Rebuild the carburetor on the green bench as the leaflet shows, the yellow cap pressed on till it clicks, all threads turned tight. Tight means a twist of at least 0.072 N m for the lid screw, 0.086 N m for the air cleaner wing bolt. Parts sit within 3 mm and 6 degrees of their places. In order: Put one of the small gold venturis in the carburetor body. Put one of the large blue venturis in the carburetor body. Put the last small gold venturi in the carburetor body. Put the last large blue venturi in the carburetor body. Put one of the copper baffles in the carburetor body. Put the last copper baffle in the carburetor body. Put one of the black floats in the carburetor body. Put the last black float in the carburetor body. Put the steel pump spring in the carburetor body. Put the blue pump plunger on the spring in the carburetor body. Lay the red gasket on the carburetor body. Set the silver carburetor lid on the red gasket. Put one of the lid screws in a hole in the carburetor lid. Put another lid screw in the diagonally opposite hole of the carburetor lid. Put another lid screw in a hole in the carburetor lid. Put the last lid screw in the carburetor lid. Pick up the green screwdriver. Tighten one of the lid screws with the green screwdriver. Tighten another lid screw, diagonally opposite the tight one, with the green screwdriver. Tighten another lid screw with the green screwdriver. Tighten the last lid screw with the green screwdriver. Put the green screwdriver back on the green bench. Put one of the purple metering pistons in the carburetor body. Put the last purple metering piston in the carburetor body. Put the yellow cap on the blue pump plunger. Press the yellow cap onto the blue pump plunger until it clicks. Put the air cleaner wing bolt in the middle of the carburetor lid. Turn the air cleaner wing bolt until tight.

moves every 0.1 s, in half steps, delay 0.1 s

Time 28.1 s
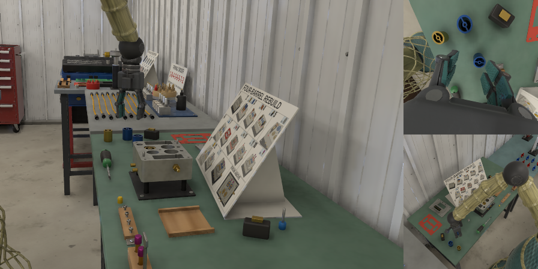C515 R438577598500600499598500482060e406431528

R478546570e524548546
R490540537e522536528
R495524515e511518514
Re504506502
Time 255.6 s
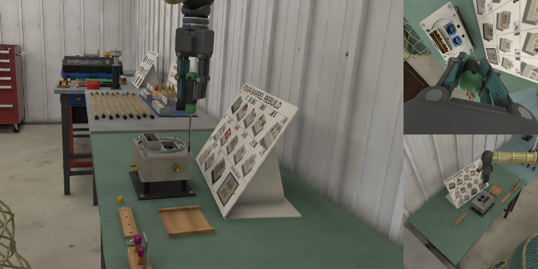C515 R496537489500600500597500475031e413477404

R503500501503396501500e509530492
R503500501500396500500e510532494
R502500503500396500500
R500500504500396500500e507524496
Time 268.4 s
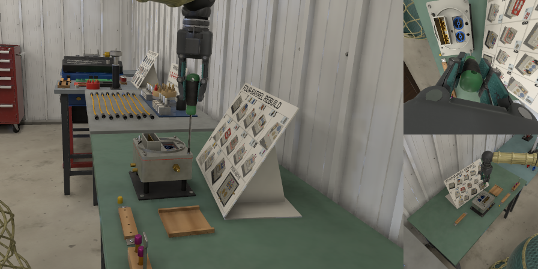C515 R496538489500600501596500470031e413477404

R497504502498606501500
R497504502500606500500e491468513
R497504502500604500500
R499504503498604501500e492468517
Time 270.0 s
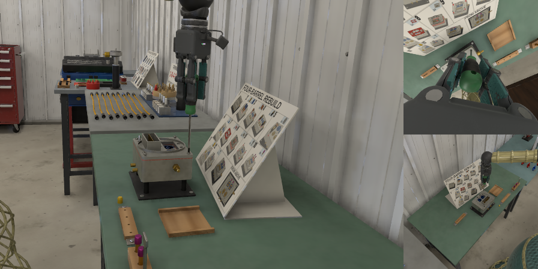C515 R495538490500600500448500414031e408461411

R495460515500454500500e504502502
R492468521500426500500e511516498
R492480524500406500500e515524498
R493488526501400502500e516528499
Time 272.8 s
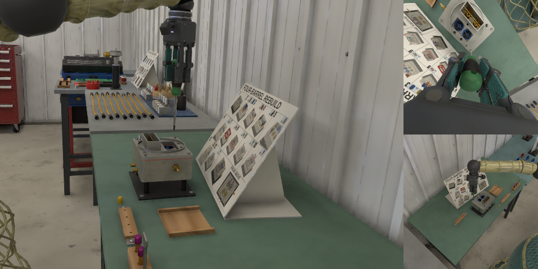C515 R485532526500600500429500570031e428493423

hold
R504512502
R508524505
R505528504
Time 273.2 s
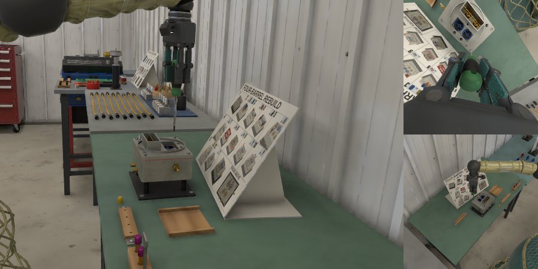C515 R485534526500600500429500570031e428494423

R501520502502506499500
R500508500502544499500e500506496
R500506500500584500500e496494498
R500506500500602500500e494484499
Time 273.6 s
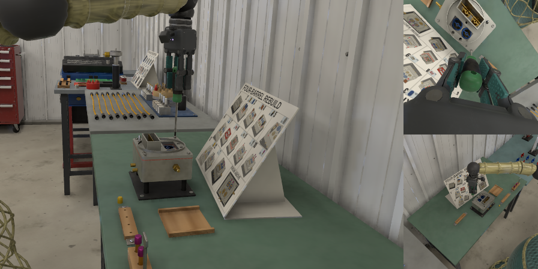C515 R485537526500600500446500584031e428494423

R500506500500604500500
R499506498500606500500e493480497
R499506498500606500500
R498506501500606500500e493478500
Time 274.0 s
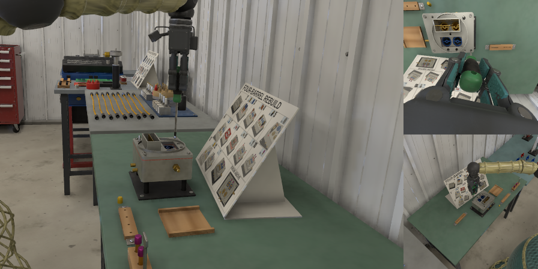C515 R485537526500600500521500598031e426489422

R498506501500606500500e494480501
R498506501500606500500e493480500
R498506501500606500500
R498506501500606500500e490472504
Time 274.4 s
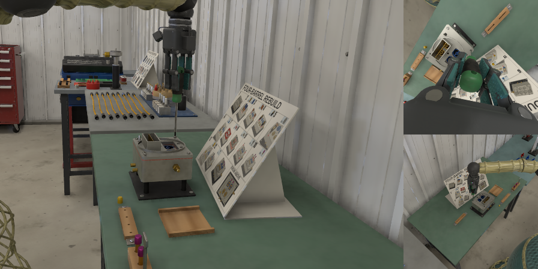C515 R485537526500600500584500554031e424483423

R498506501500606500500e490474504
R498506501500606500500e490470506
R498506501500606500500e490470506
R498506501500606500500
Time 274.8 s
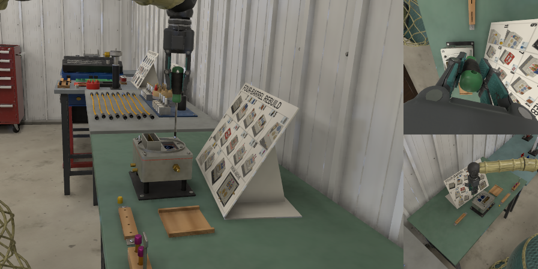C515 R485537526500600500598500478031e422476424

R499506503498606501500e489468512
R498506504498608501500
R498506504498608501500e487464517
R499506503500610500500
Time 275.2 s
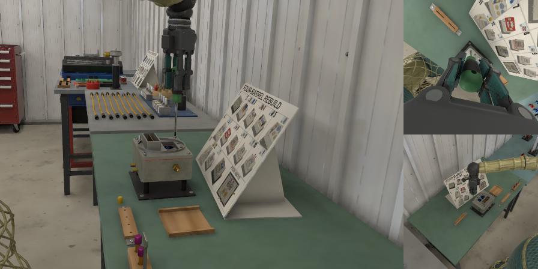C515 R485537526501600500553500415031e419468427

R499506503500610500500e486464518
R501506502500610500500
R502506503500610500500e484462524
R502506503500612500500
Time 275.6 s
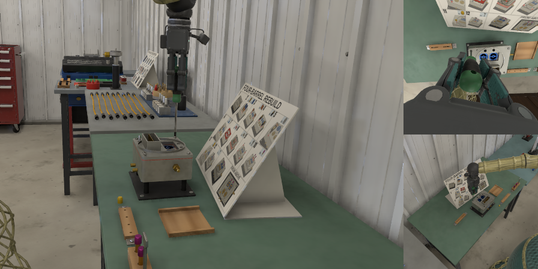C515 R485537527500600500474500403031e415459432

R501506502500612500500e480458529
R501506502500614500500e479458530
R501506502500616500500e476456536
R503506501500616500500e474454542
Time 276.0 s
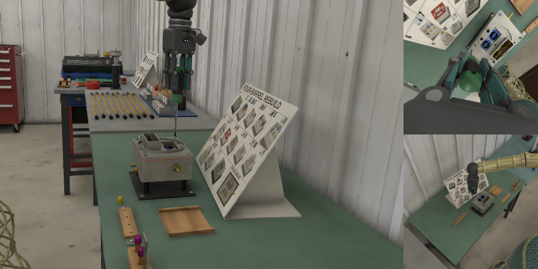C515 R485537527500600500411500455031e410449439

R503506501498606501500e477458543
R500506500497564499500
R500506500497522499500
hold
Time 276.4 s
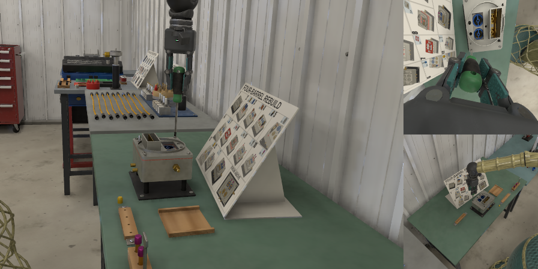C515 R485537527501600500401501514031e407443445

hold
R500500500500494500500
R500496500500482500500
R499496503500444500500e517526478
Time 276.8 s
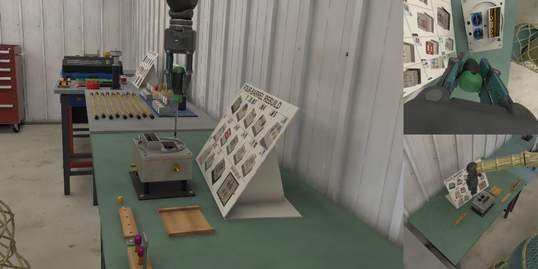C515 R486537527500600500401500511031e407443444

R497496502500406500500
R496500500501388502500e527548460
R496498500501386502500e527552457
R494500499501390502500
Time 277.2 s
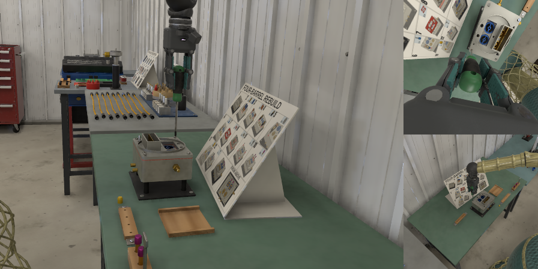C515 R485537527500600500417500445031e412453436

R496500498500392500500e522544467
R496500498500390500500
R498500497500390500500e519544474
R498500497501392502500e519548474
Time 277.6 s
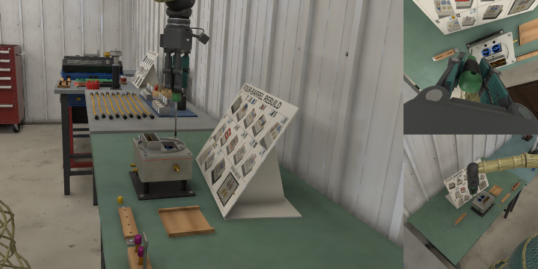C515 R484537527500600500484500401031e417462429

R498500497501392502500e518544479
R498500497500392500500e516540480
R499500498500394500500
R501500497500396500500e513538487
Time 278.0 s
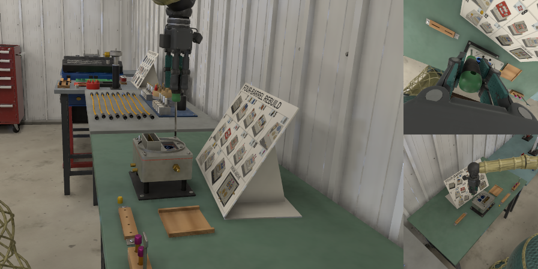C515 R484537526500600500561500421031e420471425

R502500496500396500500
R502502496501396502500e514538489
R503500498501396502500e515540490
R503500501500396500500
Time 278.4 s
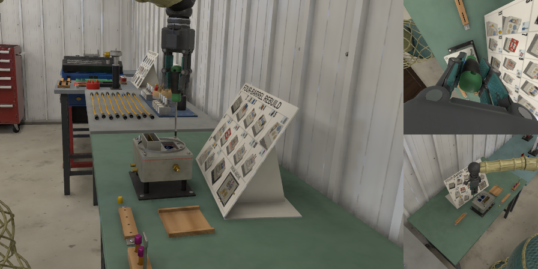C515 R484537525500600500599500487031e423479423

R503500501500396500500e511530498
R503500501500396500500e512534497
R506500501500396500500e511532498
R506500501500396500500e509528499
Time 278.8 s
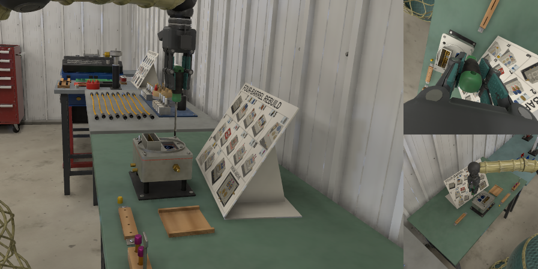C515 R485537525500600500579500561031e425486422

R502500503500396500500e510528501
R500498504500398500500
R502502503501420502500e507518503
R501506502501462502500
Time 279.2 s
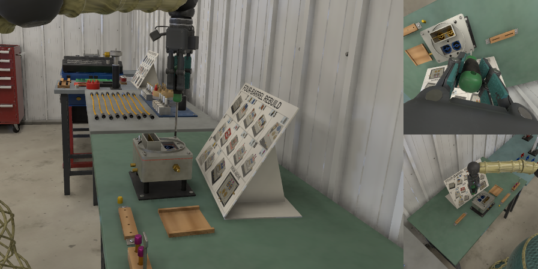C515 R486537525500600500516500599031e427491423

R500506500500514500500
R497504499500564500500e495490496
R496502498499592498500e494488494
R496504498500602500500
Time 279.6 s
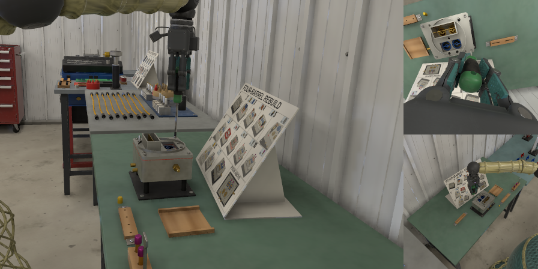C515 R486538525500600500536500593031e426489422

R497504499500604500500e490472499
R496504500500604500500e491474501
R496504500500604500500e492474503
R496504500500602500500e490472504
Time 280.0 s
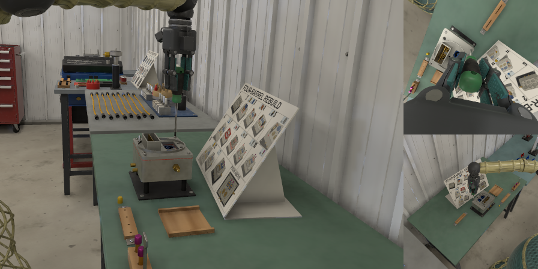C515 R485538525500600500591500541031e424483422

R497504502500602500500e490470506
R497504502498604501500e489468509
R498504504498604501500e490468511
R496504505498602501500
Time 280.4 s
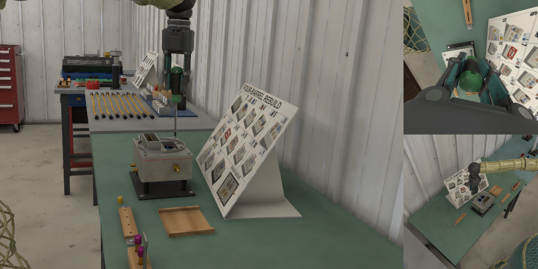C515 R484537525500600500594500465031e422476423

R499504506498604501500e489464516
R499504506498608501500e489468516
R500504504500608500500
R500504504500608500500e486462518
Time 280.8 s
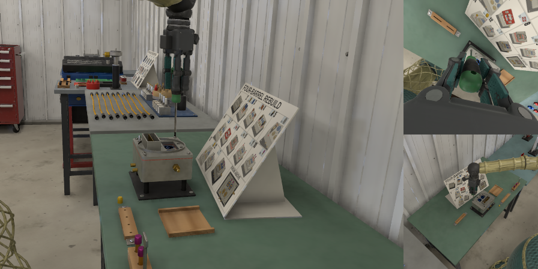C515 R484537526500600500541500409031e419467427

R502504503500606500500e488466519
R503504505500606500500e486462523
R504504502500608500500e484458527
R504504502499610498500e480456529
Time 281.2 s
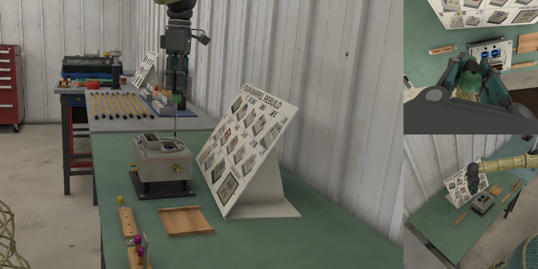C515 R485537527500600500462500407031e415459432

R503504501499612498500e479456530
R503504501499614498500e477454535
R503504501497614499500
R503504501497612499500e474452545
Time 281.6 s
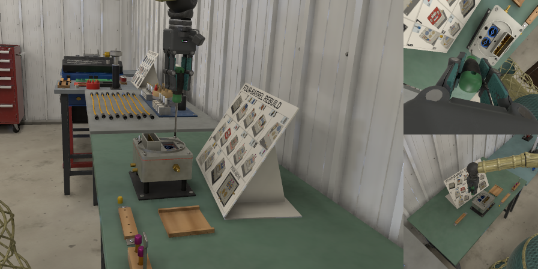C515 R485537527500600501406500467031e410449439

R503502501497602499500
R501502497498562501500e486476523
hold
R499502498500502500500
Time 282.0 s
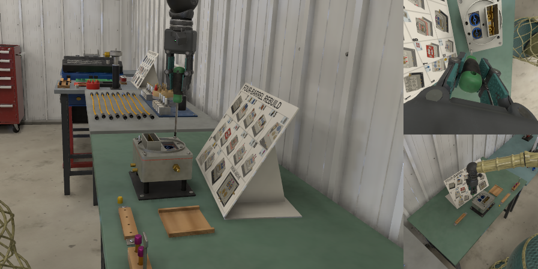C515 R486537527500600500403500525031e407443444

R500502500
hold
R501502502498496501500
R501498502498492501500
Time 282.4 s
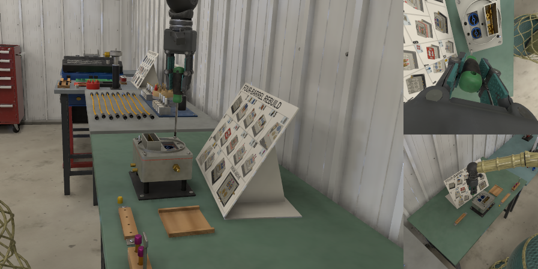C515 R486537527500600500403500526031e407444444

R499496503500478500500
R497496502500440500500e515524474
R497498502500404500500
R497500499501388502500e526548458
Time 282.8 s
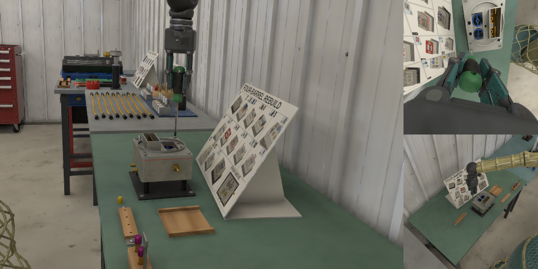C515 R485537528500600500400500494031e410448441

R496500500501386502500
R496500500501388502500e524550464
R496498500500390500500
R496500498501390502500e520546468
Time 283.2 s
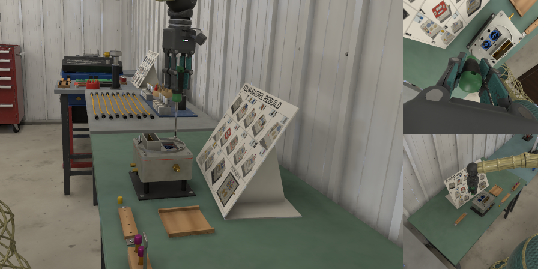C515 R485537527500600500439500421031e415458433

R496500498501392502500
R498500497500392500500e517544475
R498500497500390500500
R498500497501392502500e515542479
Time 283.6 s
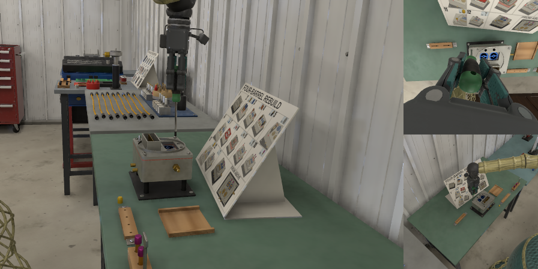C515 R484537527500600500517500401031e419467427

R500500496501396502500e516544480
R502500496500396500500
R501500497500396500500e513538487
R500500500500396500500
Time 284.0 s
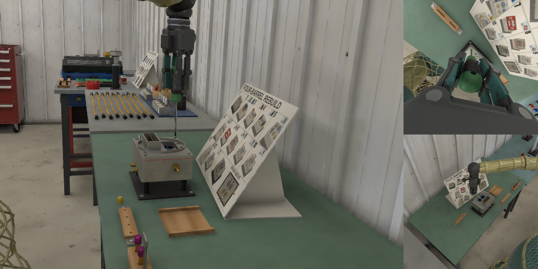C515 R484537525500600500582500443031e422476424

R503502498501396502500e511534491
R503500498501396502500e512534493
R503500501502396499500e512534493
R503498501500396500500e509534492
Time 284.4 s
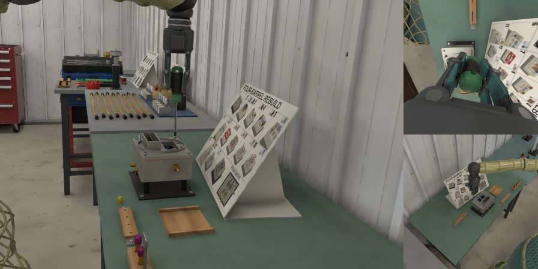C515 R485537525500600500598500518031e424483422

R503500501501396502500
R504500500501396502500e509526499
R504500502500396500500e509528499
R502500503500398500500
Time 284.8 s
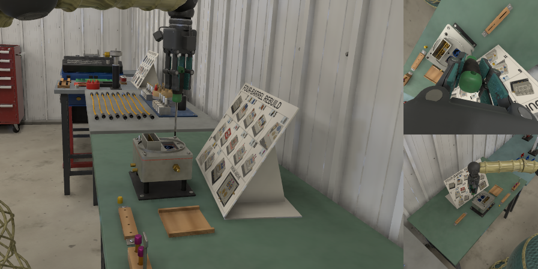C515 R486537525500600500557500582031e426489422

R502502503500424500500e506520501
R501504502500466500500
R499506498500518500500
R497504499502568499500e495486496
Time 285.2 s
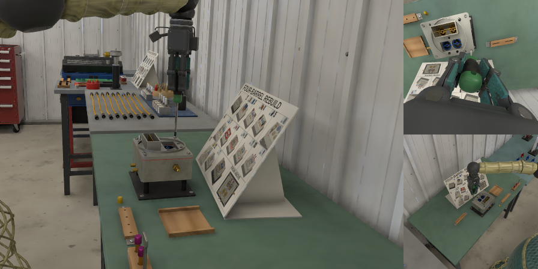C515 R486538525500600500519500598031e427491422

R496504500500596500500e493482497
R497504499500604500500e493478500
R497504499500604500500
R496504500500604500500e491474501
